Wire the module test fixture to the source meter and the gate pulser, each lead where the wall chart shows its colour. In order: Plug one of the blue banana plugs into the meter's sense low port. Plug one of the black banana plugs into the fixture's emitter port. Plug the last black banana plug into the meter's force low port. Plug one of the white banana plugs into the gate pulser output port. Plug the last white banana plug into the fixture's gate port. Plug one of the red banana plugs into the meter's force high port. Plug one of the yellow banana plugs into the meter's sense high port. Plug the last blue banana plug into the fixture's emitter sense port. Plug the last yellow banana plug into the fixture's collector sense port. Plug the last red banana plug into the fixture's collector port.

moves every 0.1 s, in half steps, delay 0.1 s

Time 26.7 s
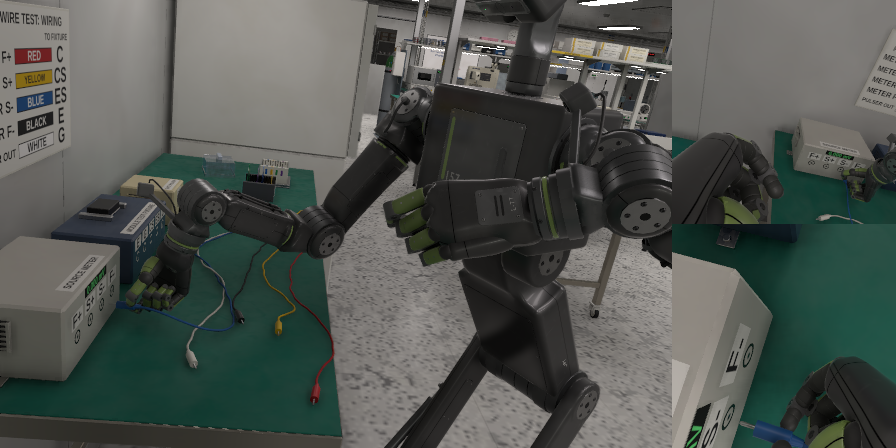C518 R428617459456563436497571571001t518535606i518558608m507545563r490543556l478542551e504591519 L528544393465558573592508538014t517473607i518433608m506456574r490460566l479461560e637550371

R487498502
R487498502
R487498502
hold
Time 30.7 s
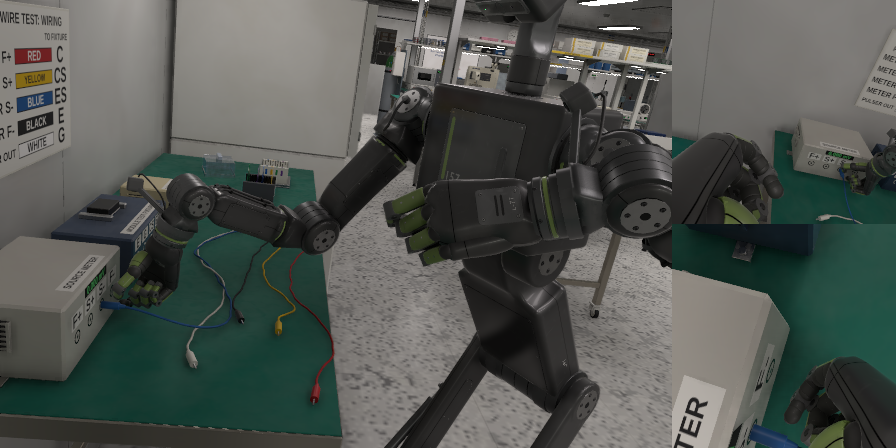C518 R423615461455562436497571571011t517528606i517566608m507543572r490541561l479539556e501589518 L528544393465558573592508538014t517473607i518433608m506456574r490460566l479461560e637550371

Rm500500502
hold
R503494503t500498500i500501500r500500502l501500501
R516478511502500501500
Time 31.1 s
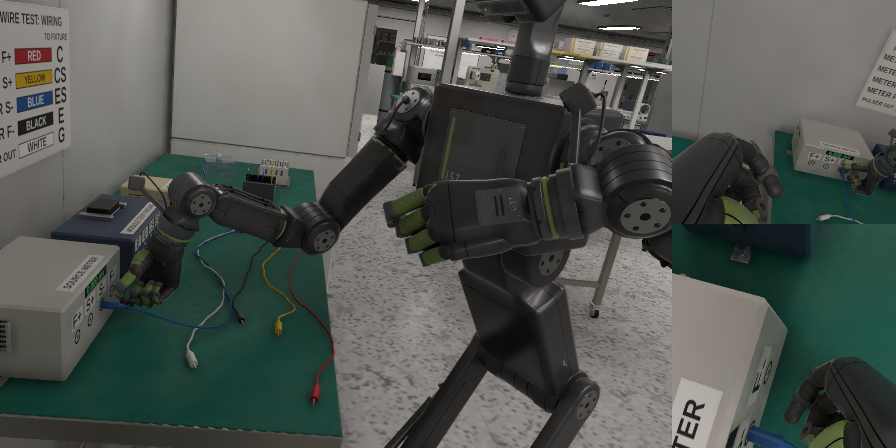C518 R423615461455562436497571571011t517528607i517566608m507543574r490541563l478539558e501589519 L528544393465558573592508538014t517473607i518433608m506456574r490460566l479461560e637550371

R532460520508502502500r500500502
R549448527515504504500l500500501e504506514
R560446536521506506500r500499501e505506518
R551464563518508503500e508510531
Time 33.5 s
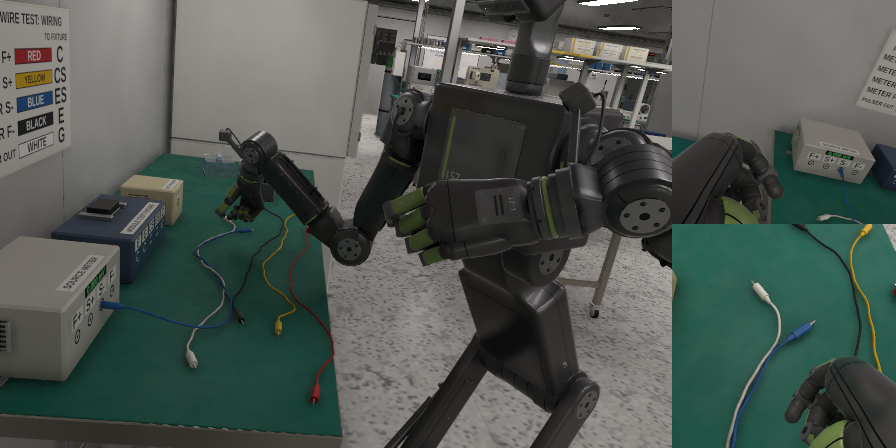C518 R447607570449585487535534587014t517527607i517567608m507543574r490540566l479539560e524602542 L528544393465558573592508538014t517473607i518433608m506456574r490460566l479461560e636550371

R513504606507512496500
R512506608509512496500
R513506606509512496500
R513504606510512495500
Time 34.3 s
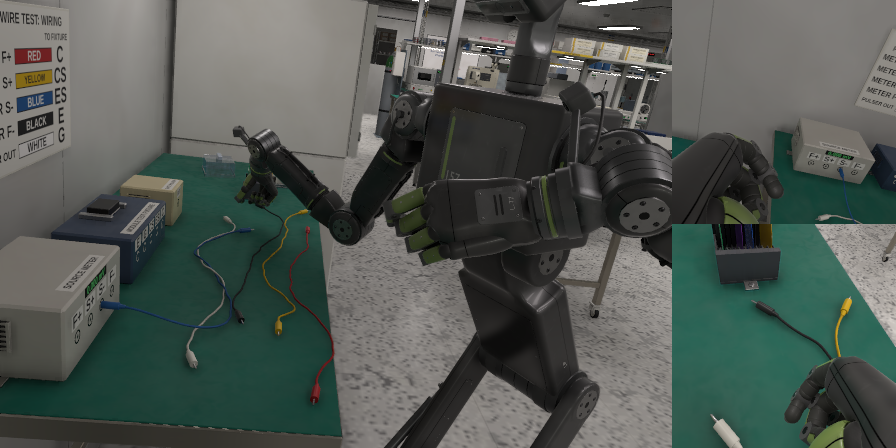C518 R453610617454589507552521583014t517527607i517567608m507543574r490540566l479539560e524597563 L528543393465558573592508538014t517473607i518433608m506456574r490460566l479461560e636550371

R514506604509512496500
R512506603509512496500
R511510597510512495500
R511514584510514495500
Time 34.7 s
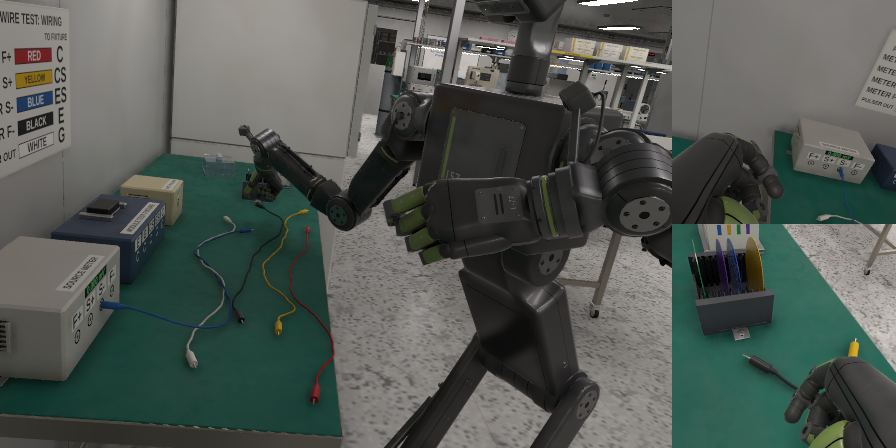C518 R455611638457589515559515580014t517527607i517567608m507543574r490540566l479539560e521591572 L528543393465558573592508538014t517473607i518433608m506456574r490460566l479461560e636550371

R509522569512514495500
R506530552514516496500
R504534537512516495500
R503530524510514495500
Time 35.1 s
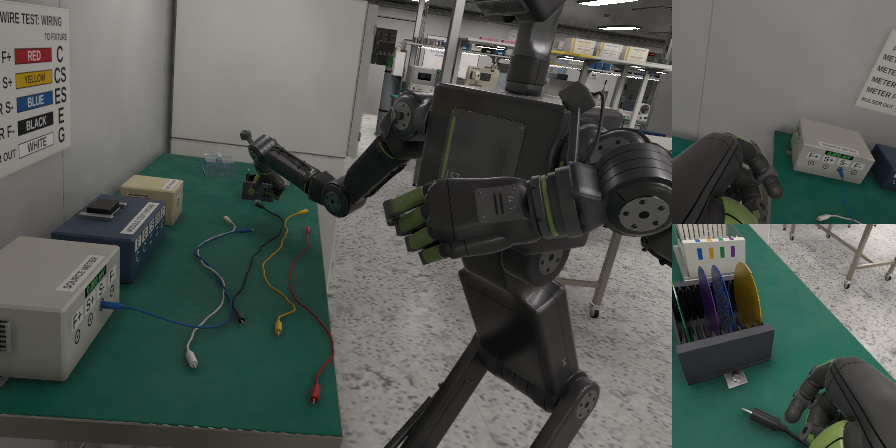C518 R458616658464589527568505573014t517527607i517567608m507543574r490540566l479539560e518585578 L528543393465558573592508538014t517473607i518433608m506456574r490460566l479461560e636550371

R502516513
R501504502502502499500
hold
hold
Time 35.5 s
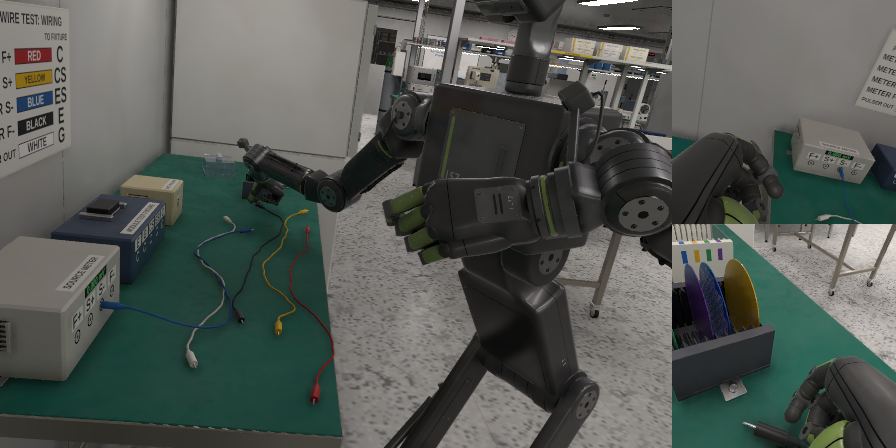C518 R458621662468589534572500569014t517527607i517567608m507543574r490540566l479539560e515583579 L528543393465558573592508538014t517473607i518433608m506456574r490460566l479461560e636550371

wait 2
R501498498
R501498496
R501498496
hold
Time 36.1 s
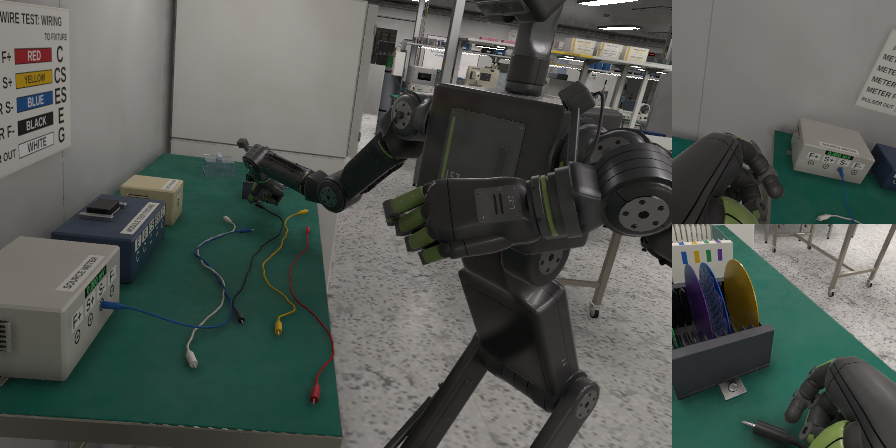C518 R458621661468588534572500569014t517527607i517567608m507543574r490540566l479539560e515583579 L528543393465558573592508538014t517473607i518433608m506456574r490460566l479461560e636550371

hold
R506512508t500502499i500498499
R510524517t501506498i501495498m500500498r500500499l500500499
R511526520t500502499i500498499m499500500r499500500
R508524515t501506498i501494498m500500498r500501498l500500498
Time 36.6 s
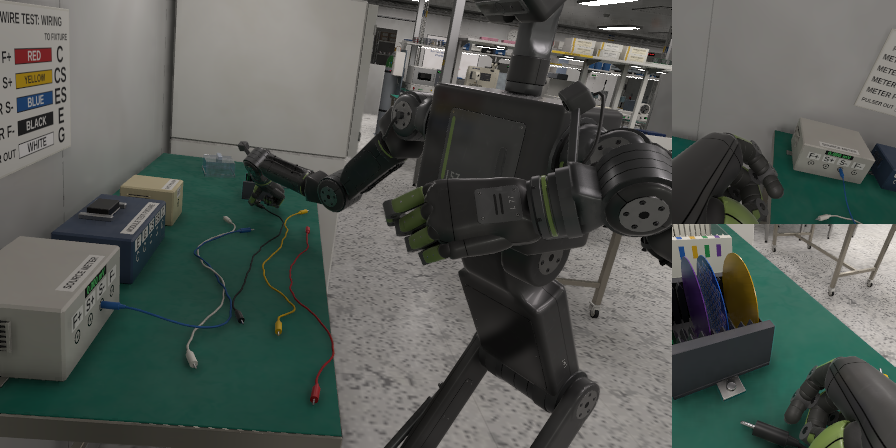C518 R459623662468589534572500569012t517527606i517566608m507543574r490540566l479539560e515583579 L528543393465558573592508538014t517473607i518433608m506456574r490460566l479461560e636550371

R505522506t500499500i500499500m500500501r500500501l501500500
R502516501502498501500t500503499i501496499m500500498r500500499l501500499
R501516496t500503499i501496499m500500497r500500497l501500497
R501516496498500499500i500497500r500500497l500500497
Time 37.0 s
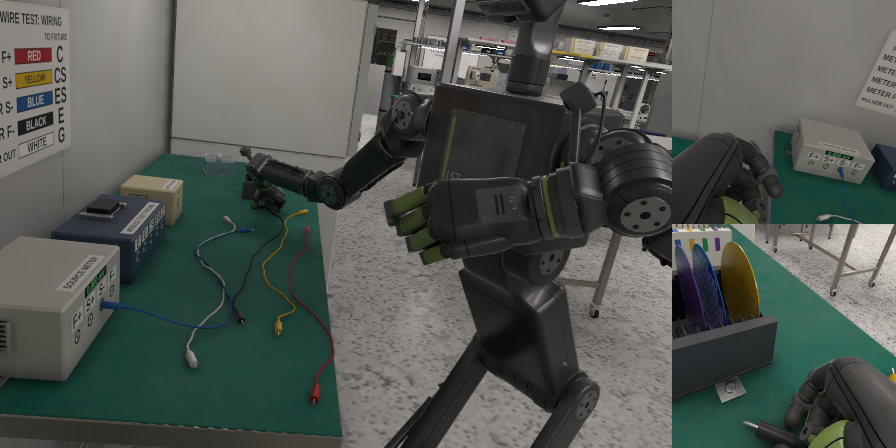C518 R460627665467588535572499569006t518531604i518562605m506543573r490540565l479539559e515582580 L528543393465558573592508538014t517473607i518433608m506456574r490460566l479461560e636550371

Rt499503500i500497500m500500497r500500497
Ri500498501m500500497r500500497l500500498
Rt499500502i500500502m500500497l501501498
R501512498t499502500i500497501m500500497r500501498l500501498
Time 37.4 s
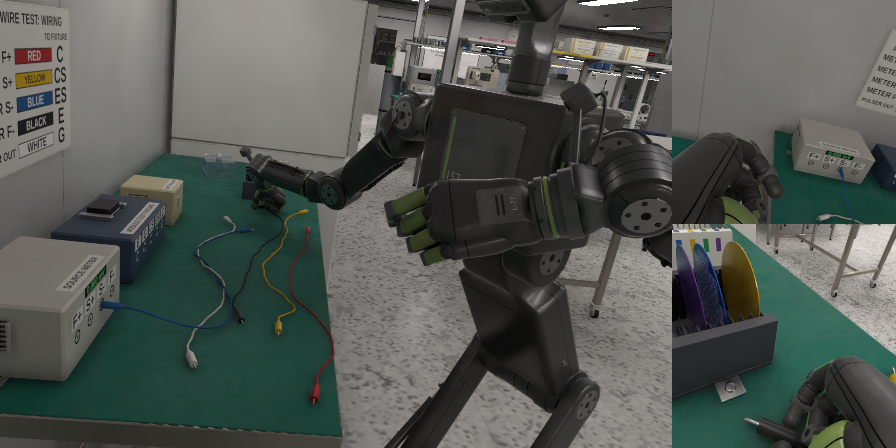C518 R460627665467588535572499570002t519534604i519559605m506543569r490540561l479540555e515582580 L528543393465558573592508538014t517473607i518433608m506456574r490460566l479461560e636550371

R501508498t499505498i500494499r500501498l500501498
Rt500506498m500501498
Rt500507498i501493498m500501498r500501498l500501498
Rm500501498
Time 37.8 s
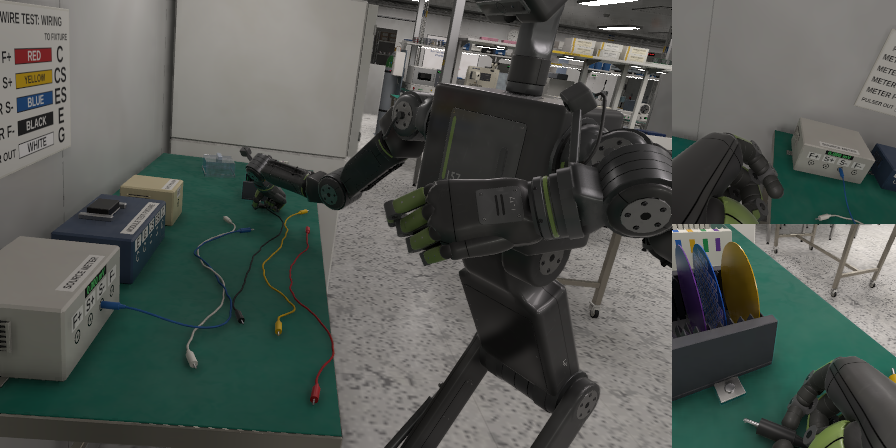C518 R460627665468588534572499569001t518535604i519558605m506543566r490541558l479541553e515582580 L528543393465558573592508538014t517473607i518433608m506456574r490460566l479461560e636550371

Rt500507498i501493498m500501498r499501498
hold
Rr499501499
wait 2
R501484496493494502500
R499462489486488504500
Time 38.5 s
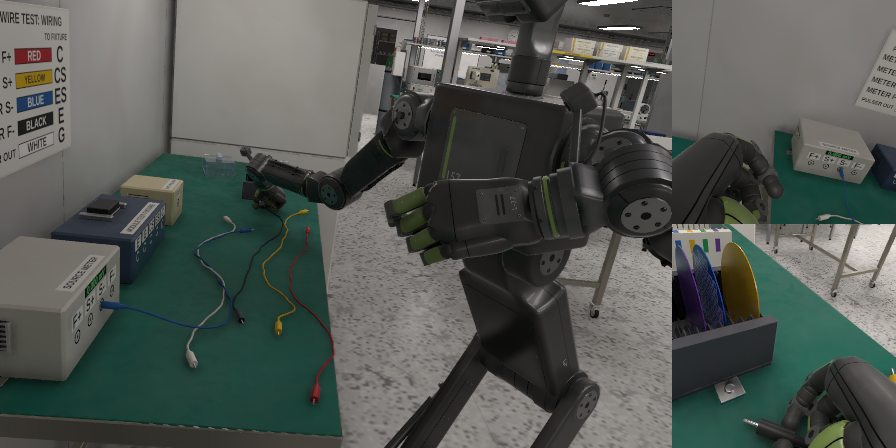C518 R460627665467588534572499569001t518536605i519558606m506545563r489542556l478542551e515582580 L528543393465558573592508538014t517473607i518433608m506456574r490460566l479461560e636550371

R496452463486484506500r500501499l500500499e528518496
R491462431486484506500t501504499i501496499m500500499
R489478409488486505500t501503499
R485486400488488505500t501504499i501495498
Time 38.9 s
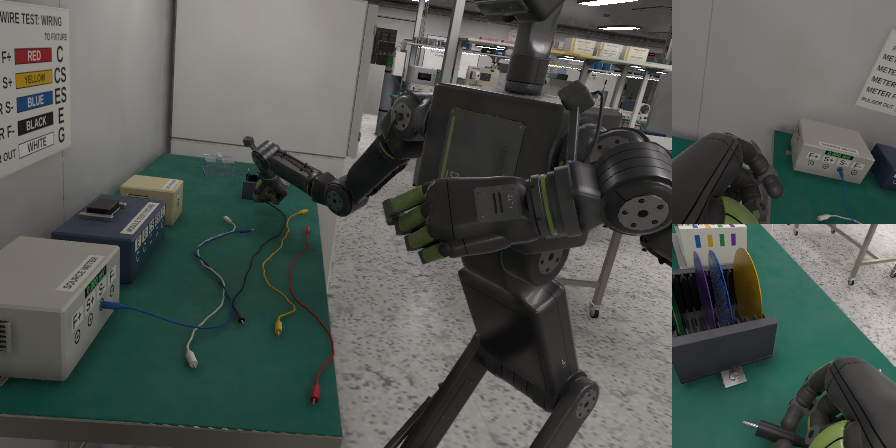C518 R459620657461590522564509576001t518536605i518558607m506545563r490543556l478542551e520586578 L528543393465558573592508538014t517473607i518433608m506456574r490460566l479461560e636550371

R486490398488488505500t501505498i501494497
R486492398488488505500t501507497i501493496
R486492398488488505500t501508496
R485492400488488505500t501509496i501492496e511522462
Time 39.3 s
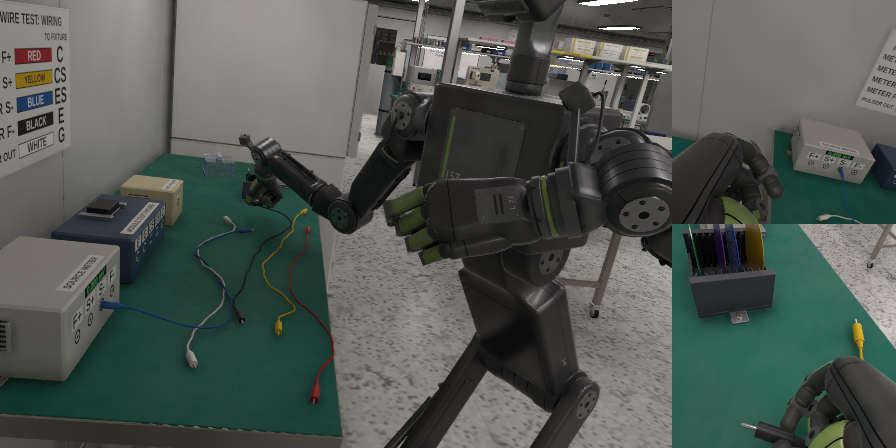C518 R455617634457590510557518580001t518535606i519557607m506545562r490543556l478542550e523594568 L528543393465558573592508538014t517473607i518433608m506456574r490460566l479461560e636550371

R485492402488488505500
R485492402489488503500t501509496i502491495
R485492400489488503500
R485492400488488505500
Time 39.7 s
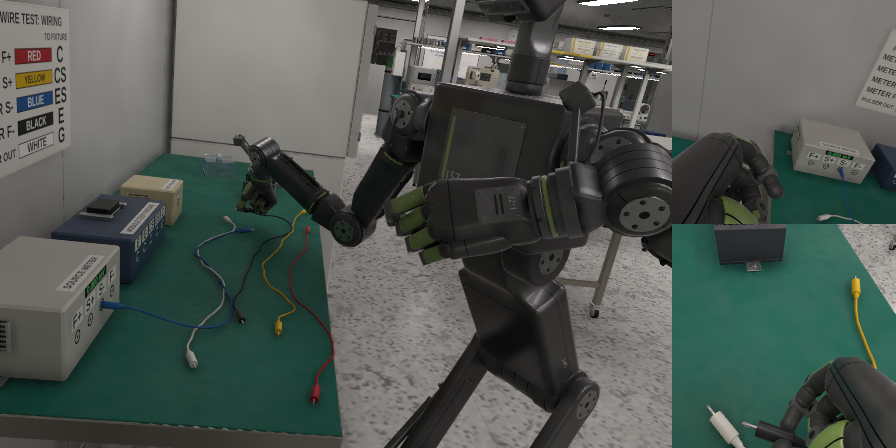C518 R452616612453589499549527583001t518536606i518558607m506545562r490543556l478542550e525598559 L528543393465558573592508538014t517473607i518433608m506456574r490460566l479461560e636550371

R485492400488488505500
R485492402488488505500e501510461
R487492402488488505500t501506497i501493496
R487492402488488505500t501505498i501494497
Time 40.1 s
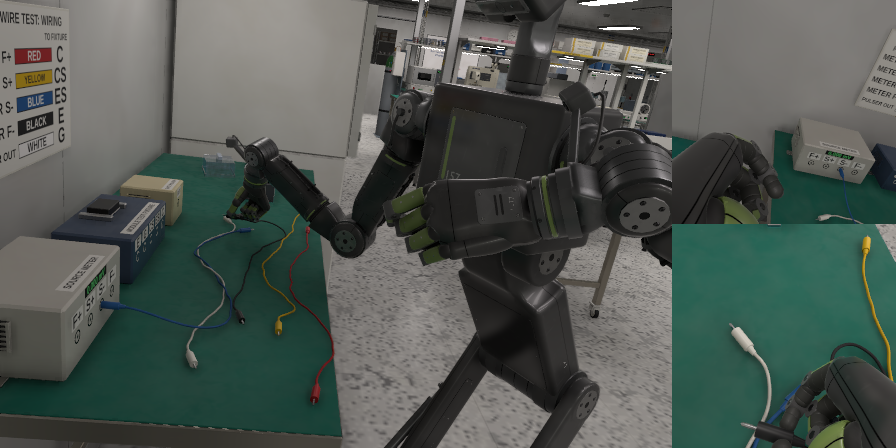C518 R449615589451586488541535584001t518536606i519558608m506545562r490543556l478542550e525601549 L528544393465558573592508538014t517473607i518433608m506456574r490460566l479461560e636550371

R485492402488488505500t500504499i500496498m500500501
R485492402489488503500r500500501l501500501
R485492402489488503500e498502458
R485492400488488505500t501504498e500502458
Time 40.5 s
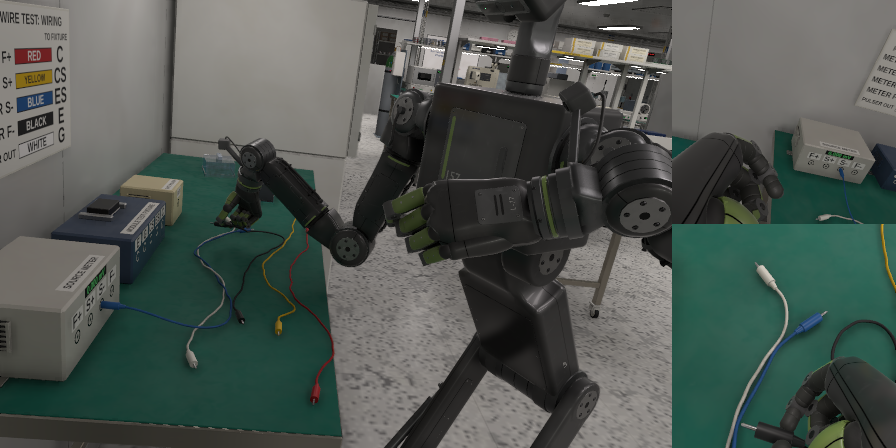C518 R446613567450583476532543584001t518535606i518558608m506545563r490543556l478542551e524602538 L528544393465558573592508538014t517473607i518433608m506456574r490460566l479461560e636550371

R485494402488488505500
R484494404488488505500
R486492404488488505500
R487492402488488505500
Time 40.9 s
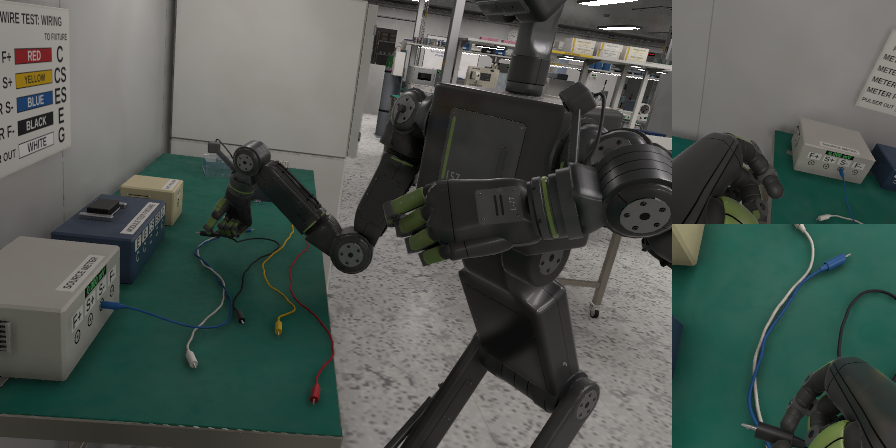C518 R442612545450579465523551583001t518535606i518558608m506545563r490543557l478542551e524602528 L528544393465558573592508538014t517473607i518433608m506456574r490460566l479461560e636550371

R484492404488488505500
R483494408488486505500e498494464
R475502420486486504500e492496493
R464510437486484506500e486498511
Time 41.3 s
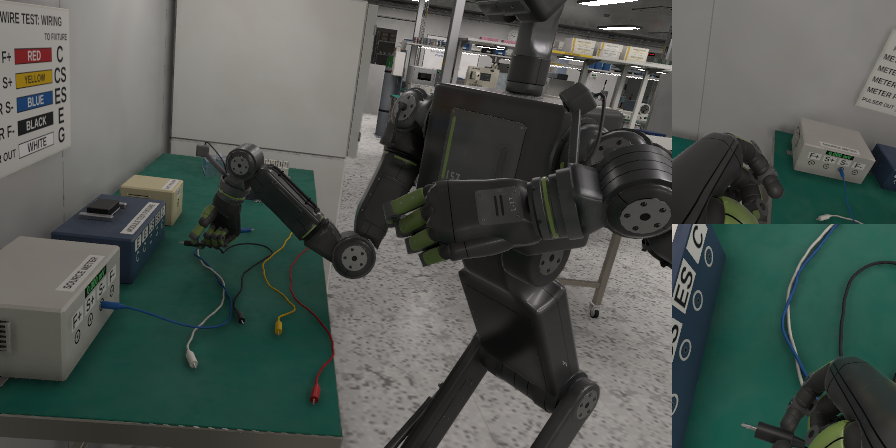C518 R439611525451575455515558580001t518535606i518558608m506545563r490543557l478542551e523601518 L528544393465558573592508538014t517473607i518433608m506456574r490460566l479461560e636550371

R454518464483484508500t501505498i501495497e481498530
R451524488483484508500t501506497i501494496e480498548
R458524502486486506500t501507497i501493496r500500499e480498555
R467518505488488505500t502508496i502492495e482498547
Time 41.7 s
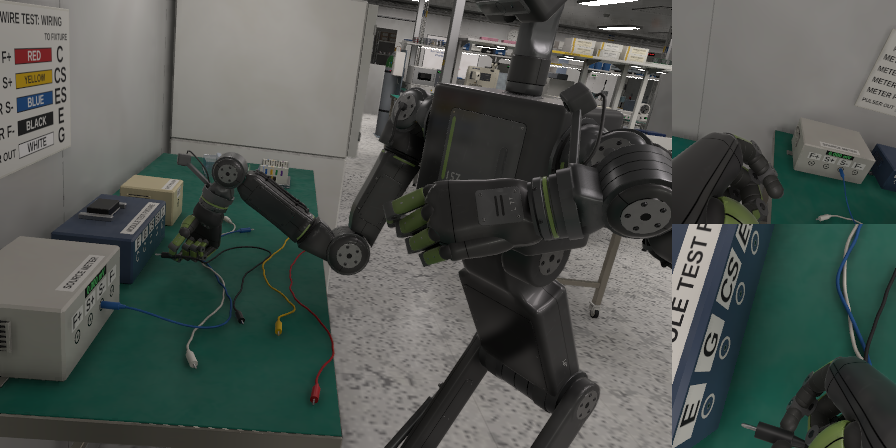C518 R430614512454566440501567574001t518535606i518557607m506545563r490543557l478542551e520600524 L528544393465558574592508538014t517473607i518433608m506456574r490460566l479461560e636550371

R482510505t501509496i502492496e490498528
Rt500508496
Rt500505498i500495498m500500499l500500499
Rt500504498i500496498
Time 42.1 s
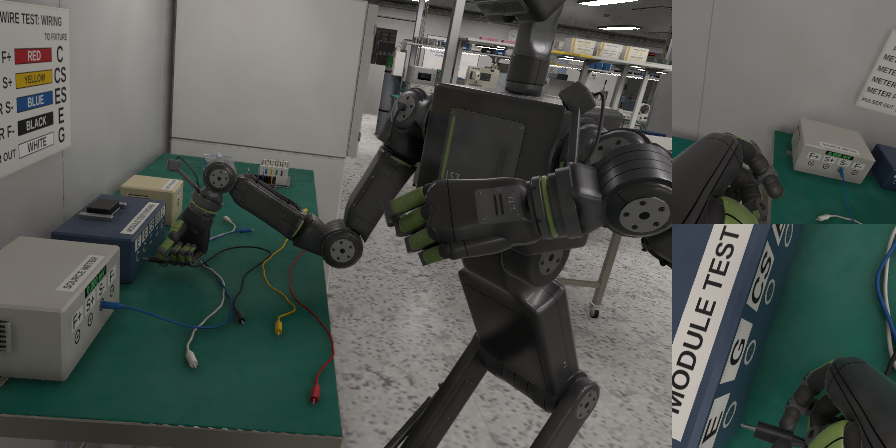C518 R425617512456562435496571570001t518535606i519558608m506545563r490543556l478542551e517600530 L528543393465558573592508538014t517473607i518433608m506456574r490460566l479461560e637550371

Rm500500501
Rm500500501l500500501
R501498504r500500501
hold
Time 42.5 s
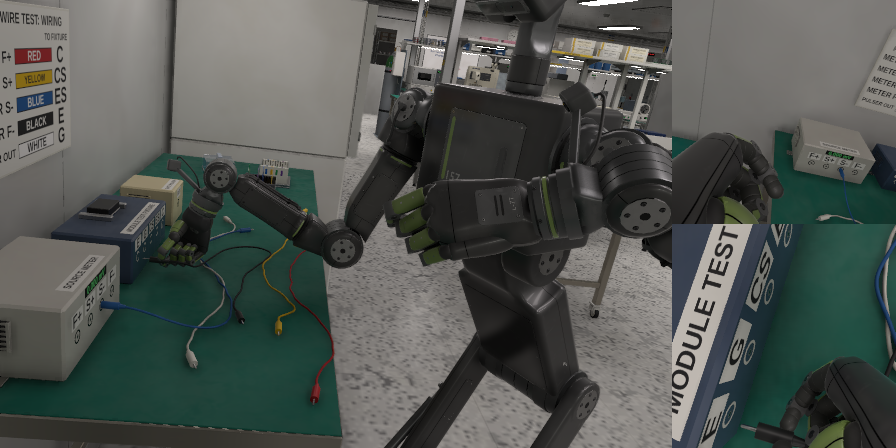C518 R425617512456562435496571570001t517535606i519558608m506545563r490543556l478542551e517600530 L528544393465558573592508538014t517473607i518433608m506456574r490460566l479461560e637550371

R501500504
hold
hold
hold
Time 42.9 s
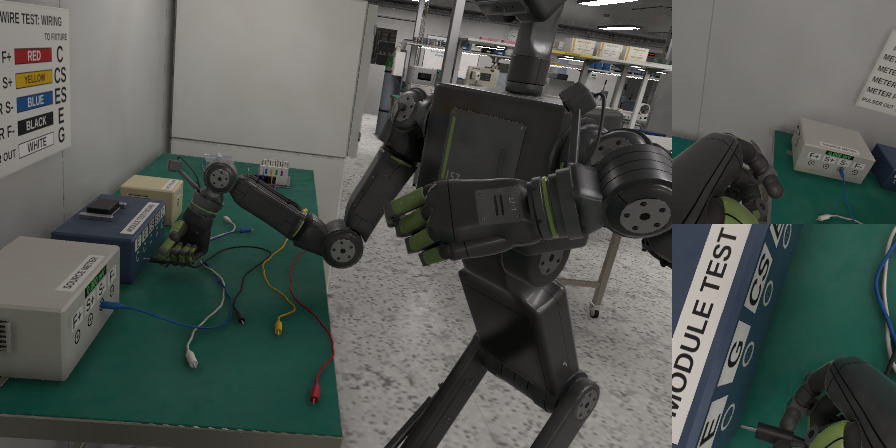C518 R425617513456562435496571570001t517535606i519558608m506545563r490543557l478542552e517600531 L528544393465558573592508538014t517473607i518433608m506456574r490460566l479461560e636550371

R495494503499508498500e490496507
R489492501500514494500e480492513
R487494500501510496500e481490509
R489496503501504498500
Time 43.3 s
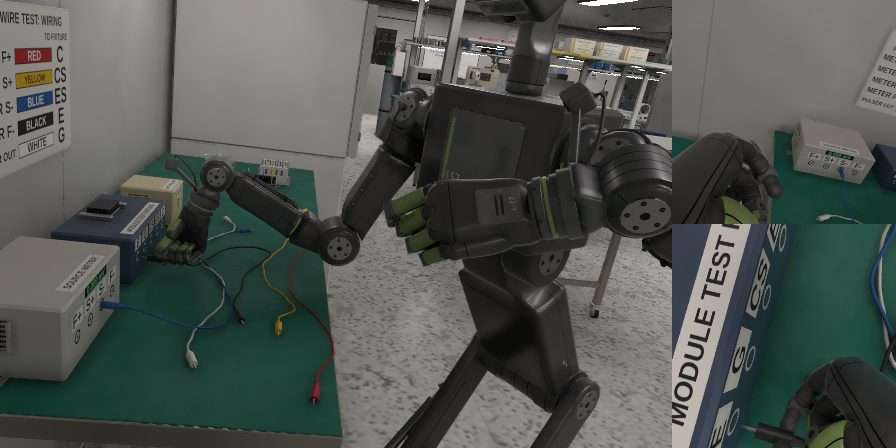C518 R423617513454563438502571570001t517535606i519558608m506545563r490543557l478542552e515599532 L528544393465558573592508538014t517473607i518433608m506456574r490460566l479461560e636550371

R489498503
R489498501
R494498500
hold
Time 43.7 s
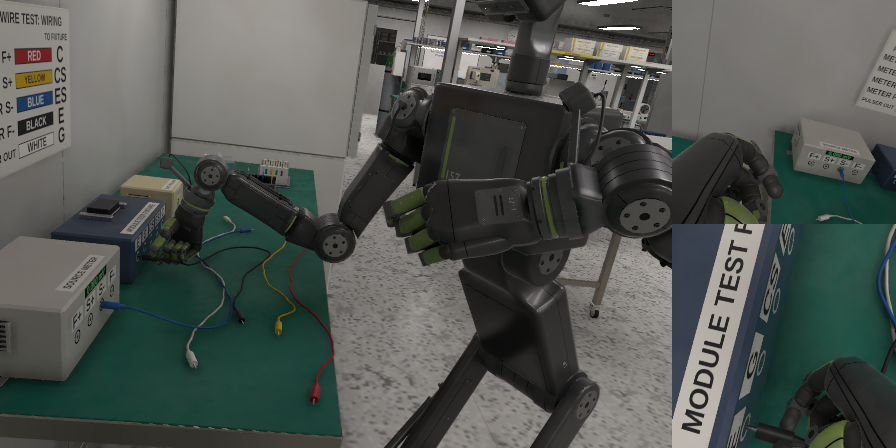C518 R421616513454563438503571570001t517535606i519558608m506545563r490543557l478542552e513598532 L528544393465558573592508538014t517473607i518433608m506456574r490460566l479461560e637550371

hold
R498498501t501505498i501495498l501500500
R496498501t501508496i501492496
R494498500t501509495i501491495
R492496500t502511494i502489494r500500499
